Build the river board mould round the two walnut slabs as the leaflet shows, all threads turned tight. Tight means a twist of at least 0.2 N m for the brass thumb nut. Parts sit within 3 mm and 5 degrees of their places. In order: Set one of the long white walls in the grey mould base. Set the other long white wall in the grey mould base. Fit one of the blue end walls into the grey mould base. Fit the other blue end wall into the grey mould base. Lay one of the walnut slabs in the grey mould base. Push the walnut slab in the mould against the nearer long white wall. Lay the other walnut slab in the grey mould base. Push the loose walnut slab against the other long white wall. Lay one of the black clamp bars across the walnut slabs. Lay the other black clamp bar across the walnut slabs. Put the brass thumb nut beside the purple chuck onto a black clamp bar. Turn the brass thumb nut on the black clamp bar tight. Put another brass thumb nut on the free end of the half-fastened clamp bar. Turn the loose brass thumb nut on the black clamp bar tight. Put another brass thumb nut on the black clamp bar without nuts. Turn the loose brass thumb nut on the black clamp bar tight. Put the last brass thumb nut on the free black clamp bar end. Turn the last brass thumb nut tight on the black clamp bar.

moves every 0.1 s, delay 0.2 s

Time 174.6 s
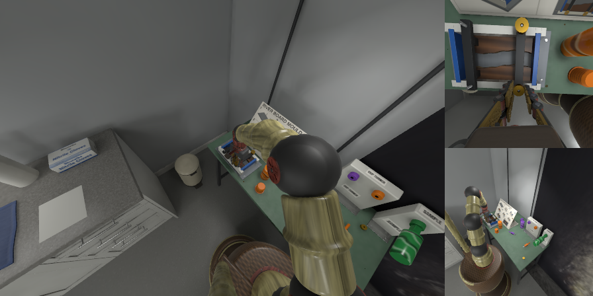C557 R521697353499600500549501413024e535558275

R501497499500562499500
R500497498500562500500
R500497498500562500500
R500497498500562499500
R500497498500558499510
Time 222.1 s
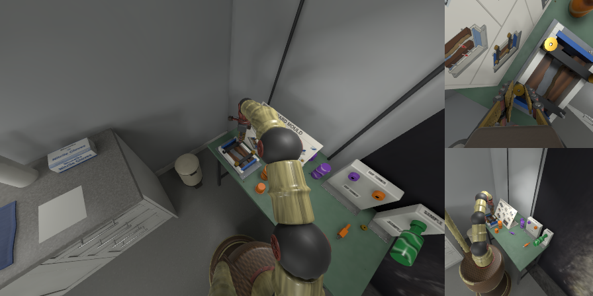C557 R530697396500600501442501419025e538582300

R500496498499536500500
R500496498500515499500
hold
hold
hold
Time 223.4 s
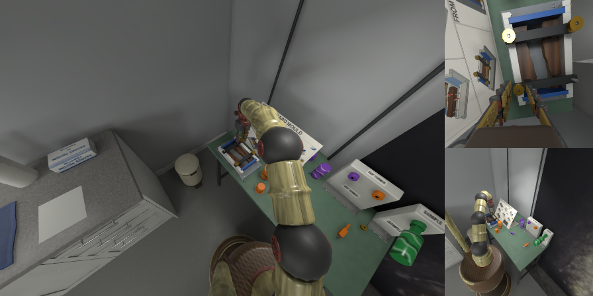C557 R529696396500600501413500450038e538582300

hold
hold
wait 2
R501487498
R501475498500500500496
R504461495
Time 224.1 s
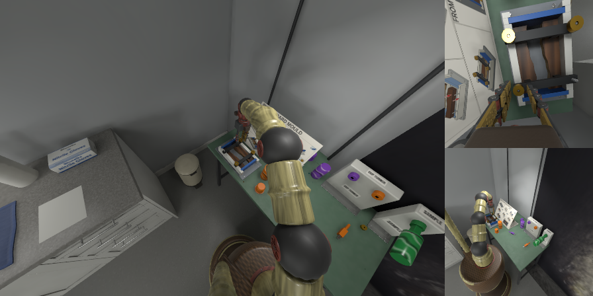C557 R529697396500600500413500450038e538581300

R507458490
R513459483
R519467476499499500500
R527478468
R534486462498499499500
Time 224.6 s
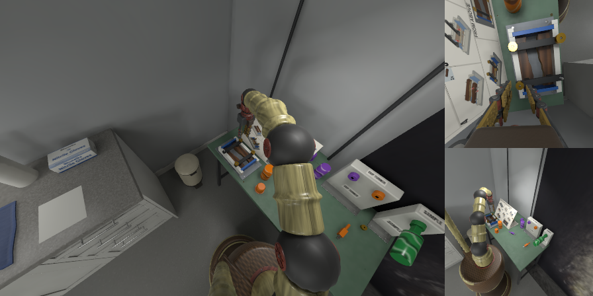C557 R533678392500600501413500450035e541568291

R540493455497498499500
R543497450497497498500
R545499448497497498500
R545499447496497498500
R545500447496497498500
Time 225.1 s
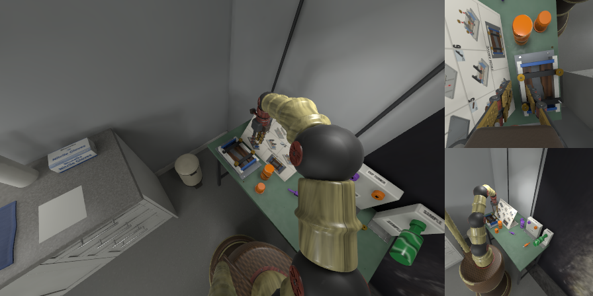C557 R552674370502600498415500447034e549555276

R546500448496498497500
R547500448496498497500
R547499449496497497500
R548500450496497497500
R549499452496497497500
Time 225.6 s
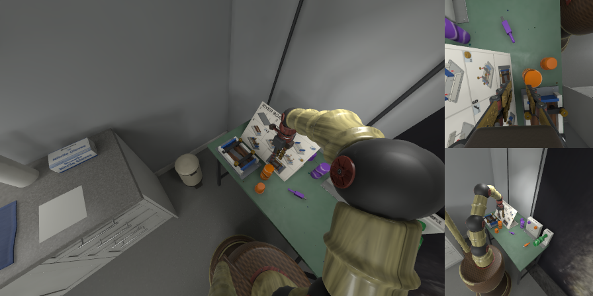C557 R577675344505600493418500443034e557547262

R551500453496497497500
R553500454496497497500
R554500456496497497500
R555499458496497497500
R557500460496497497500
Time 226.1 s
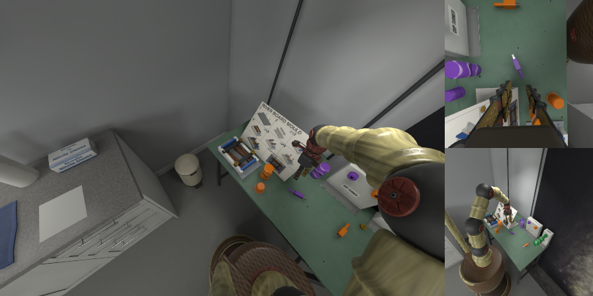C557 R603675321510599487421500439034e565543252

R558500461497497497500
R559500462497497497500
R559500462497497497500
R559500463496497496500
R559500464496497496500
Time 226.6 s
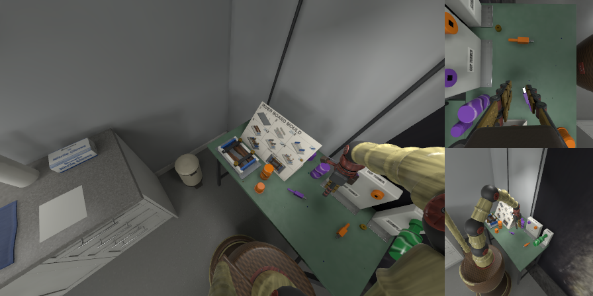C557 R632676301514598483424500435034e575544246

R560500464497497496500
R559501464497497497500
R556502466498498497500
R550506470498498497500
R542515475
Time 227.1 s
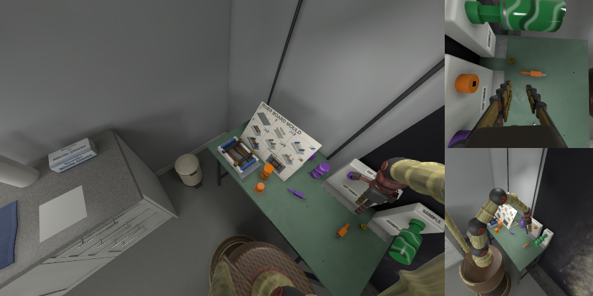C557 R662677283519596479427499431034e587547243

R533524480499499498500
R523532486
R515535491
R507531495
R503522498
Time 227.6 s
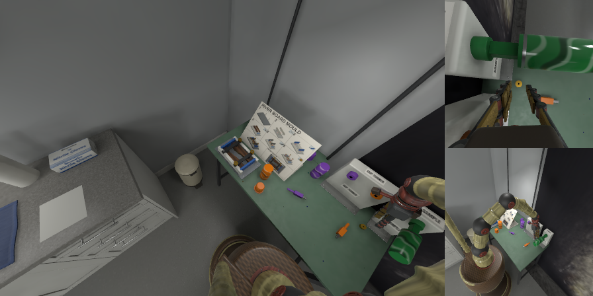C557 R680689272521595478428499431034e600556244

R500510500
hold
R499498500
hold
hold
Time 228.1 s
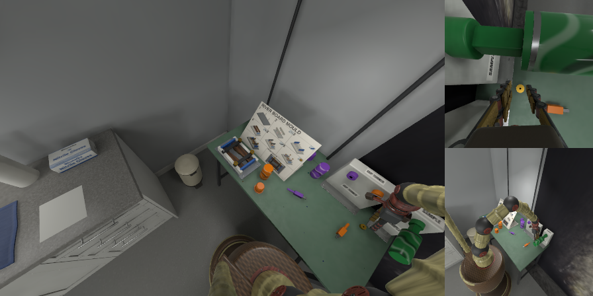C557 R681697272522595477428500430034e602559245

hold
R499499500
R499499501
hold
hold
hold
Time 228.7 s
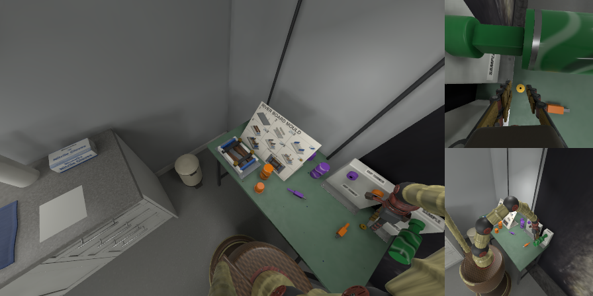C557 R681697272522595477428500430034e602559246

R497507499
R496517499
R495525499
R497526499
R498523499
R499516499
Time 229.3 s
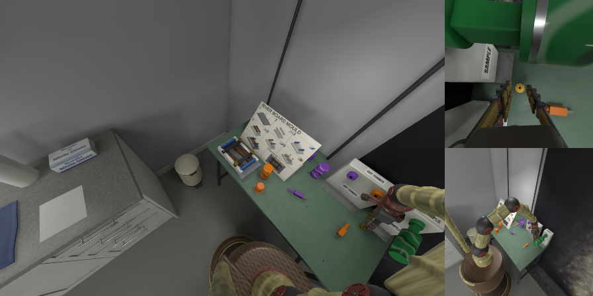C557 R680705272521595477428500430034e606564248

R499507500
hold
R499498500
R499499499500500500465
R499499499
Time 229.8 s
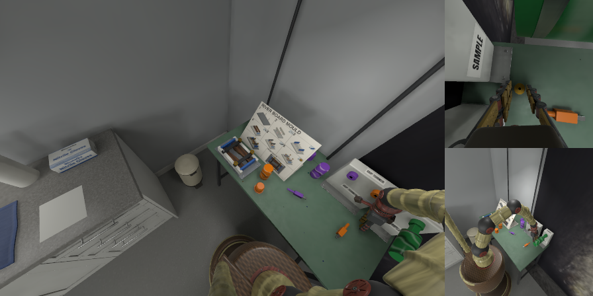C557 R680712272522595478428500430034e607567249

hold
hold
hold
hold
hold
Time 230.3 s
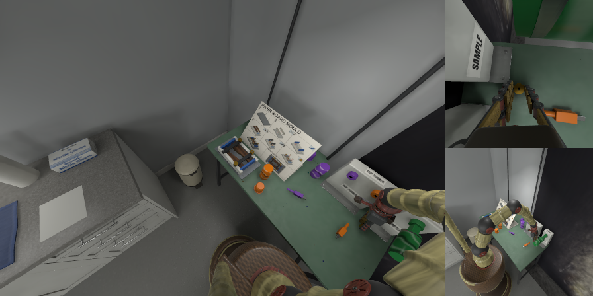C557 R680712272522595477428500430026e607567249

hold
hold
hold
R499487500
R497475500
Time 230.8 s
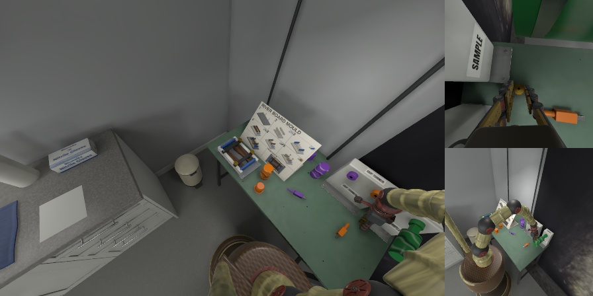C557 R680712272522595477428500430025e607567249

R491464503500498499500
R481463506500496500500
R468470512500491500500
R457481516500485501500
R447489519499475501500
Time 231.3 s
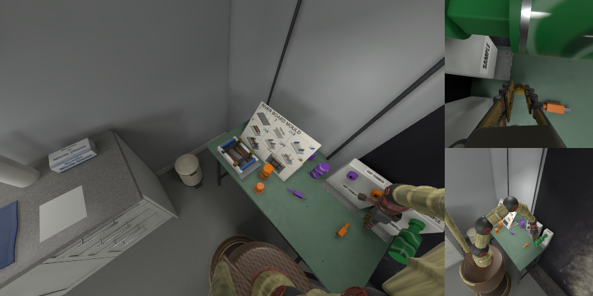C557 R675698274523595479431501427025e596556246

R444492521500467501500
R444495520500462501500
R448495519500461501500
R450496518500460502500
R451496519501460502500
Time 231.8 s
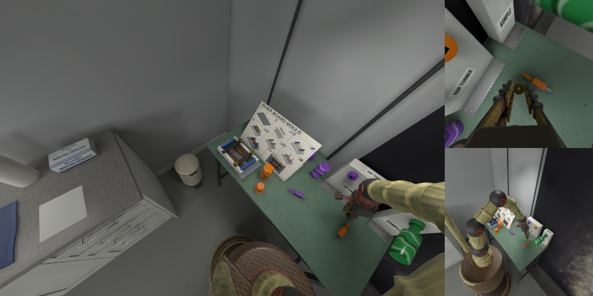C557 R648694284532595493478500402025e578547242

R451496519501460502500
R450495518500460501500
R451496518500460501500
R453496517500462501500
R462497514501470502500
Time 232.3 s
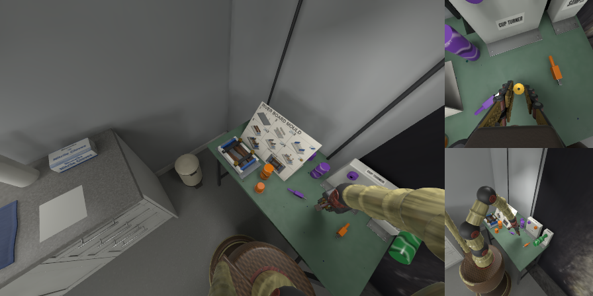C557 R620691295527595516554499416025e566539237

R473498510501478502500
R479500507500482501500
R479499507500483500500
R478497508500483500500
R474496508500481501500
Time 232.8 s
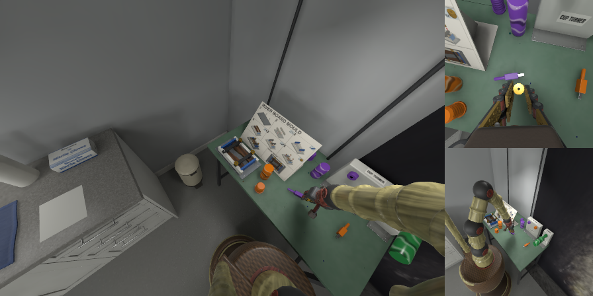C557 R606691300518595525582499443025e565534239

R471496510501478501500
R470496511501476501500
R465495512501472501500
R457494515500466501500
R451494517500461501500
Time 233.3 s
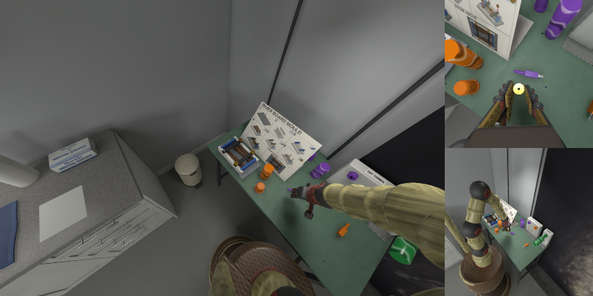C557 R592690305508595530597499477025e560536236

R449494518500460501500e492508503
R450494518501460502500e494507508
R450494518501459502500e495506513
R451494519501459501500
R451494520500459501500
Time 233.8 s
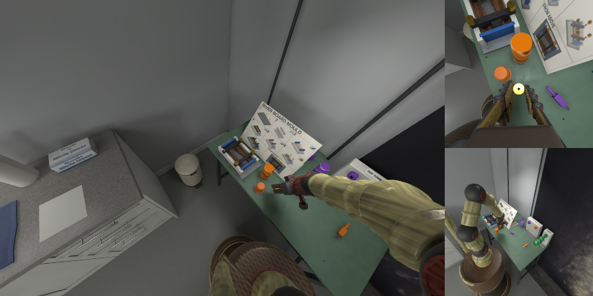C557 R567687315487595528590499544025e555538237

R452494522500460501500
R454495525500460501500
R456495527501460501500
R458495530501459502500
R461494532500459502500
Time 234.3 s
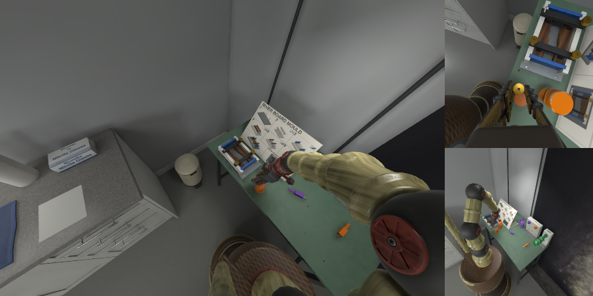C557 R541685326473595511537500593025e550542250

R463495535500460501500
R466495538501460501500
R469495540501461501500
R471494544501461501500
R471495549501462501500
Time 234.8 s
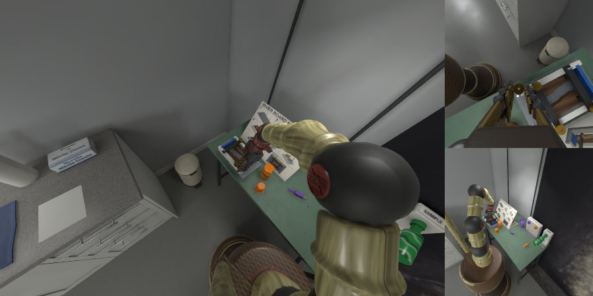C557 R522683344471595489465500594025e543553272

R471496551501468501500
R472496551501476500500
R476500543501484500500
R482508531502492501500
R490515517502498501500
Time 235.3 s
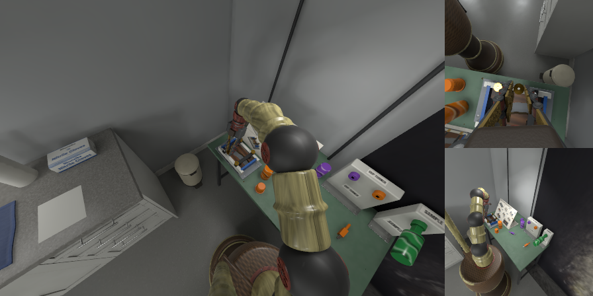C557 R507681370482595474420501560025e533573294

R497517506
R500512499
R501505498
R500499499500500500500
hold
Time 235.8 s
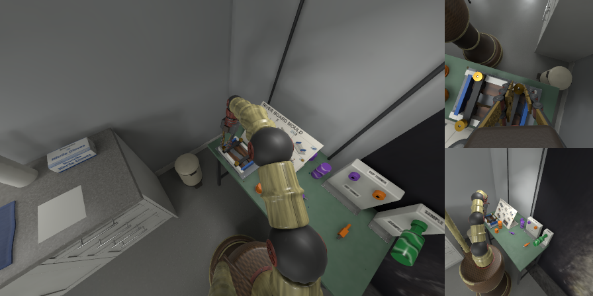C557 R503689377482595475417499556025e531580298

R500498499
hold
hold
hold
R501497496
hold
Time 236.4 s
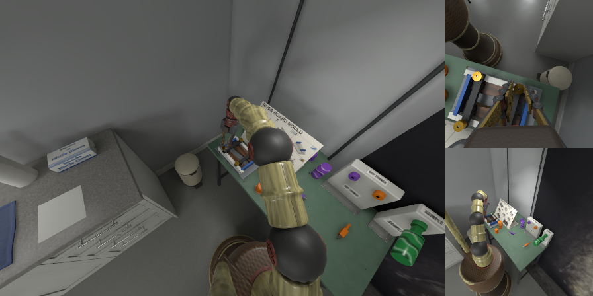C557 R503689377482595475417499556025e531580299

hold
hold
hold
R501500500
R502503500
R502504500
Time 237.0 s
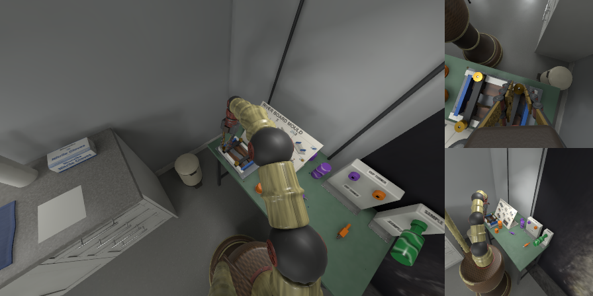C557 R503689377482595475417500556025e531580299

R501503499
R500503498
R500503498
R500502498
hold
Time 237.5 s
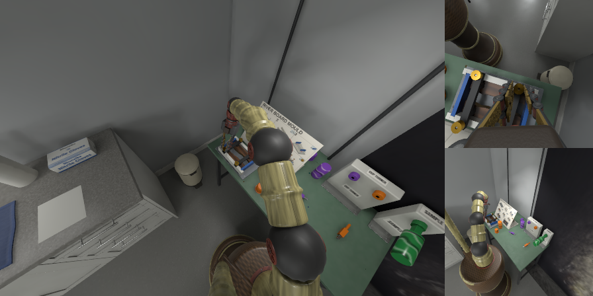C557 R503692377482595475417499556025e531582300

R500498498
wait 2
R500499498
R500501498
R500502498
R500502498500500500512
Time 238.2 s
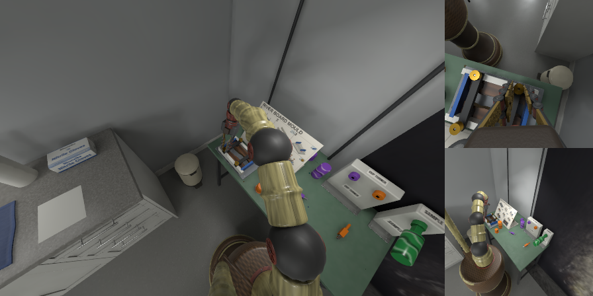C557 R503693377482595475417499556025e531582300

R500501498
hold
hold
hold
hold
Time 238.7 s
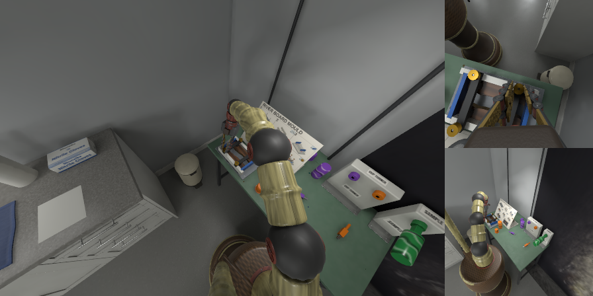C557 R503694377482595474417499556028e531583300

R501497498502498500500
R500498498506489498500
R499499497510480495500
R498500496513474494500
R498499497514473494500
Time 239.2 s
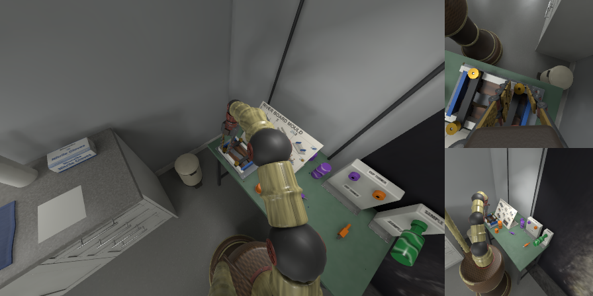C557 R503694377486597478412498547037e529580297

R499499497514473496500
R500500497514475498463
R501499497509484499500
hold
hold
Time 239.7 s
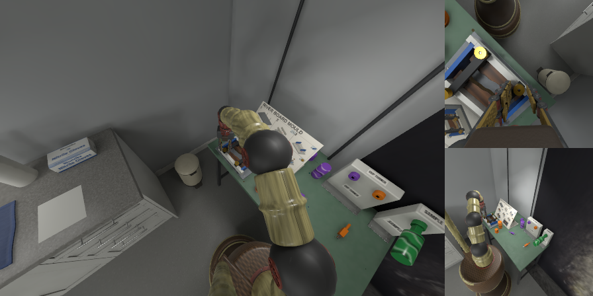C557 R503695376499600500400499502037e526571289

hold
hold
hold
hold
hold
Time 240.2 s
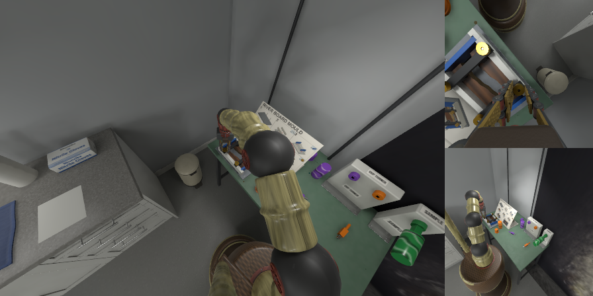C557 R503695376499600500400499501025e526571288

hold
hold
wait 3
R501498498
R501499498500504500500
R501499498500525500500
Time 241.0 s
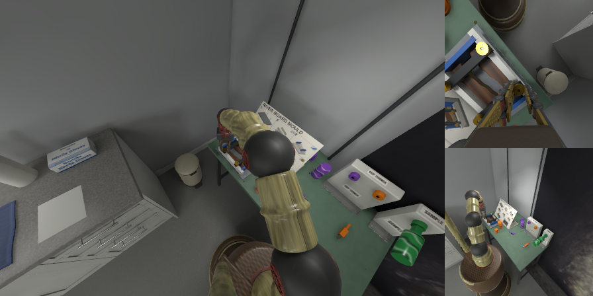C557 R503695376499600501400499500025e526571288

R501499498500547500500
R501499498500560500500
R501499498500562500500
R501499498500562500500
R501499498500562500500
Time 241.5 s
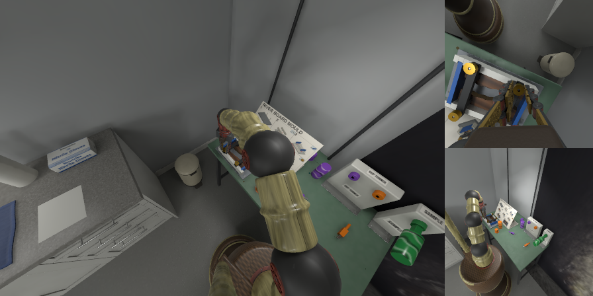C557 R503695376499600501422499563025e526571288

R501499498500562500500
R500499498500562500500
R500499499500562500500
R500499499500562500500
R500499499500561500500
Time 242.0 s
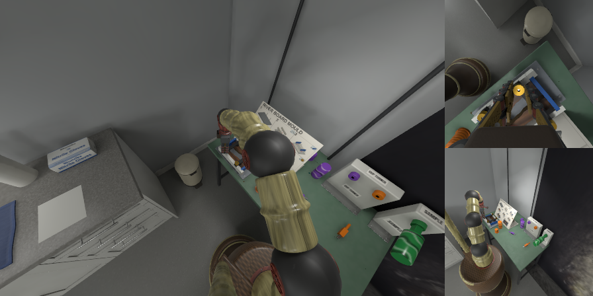C557 R503696376499600501523499597025e526571289

R500499499500561500500
R500499499500562500500
R501499499500562500500
R501499499500562500500
R501499500500562500500
